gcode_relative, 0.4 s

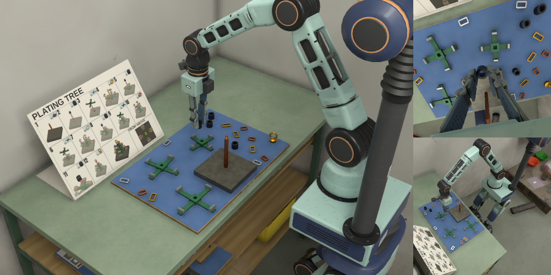R 551 -20 157, 1 0 -100, 0 -100 0, 23. Base. Camera -315 1052 1156, 48 -62 -61, -79 -61 0

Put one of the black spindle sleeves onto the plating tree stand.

G91 G1 X-82.1 Y12.3 Z41.2 A0.0 B0.0 C-0.3 S17.0
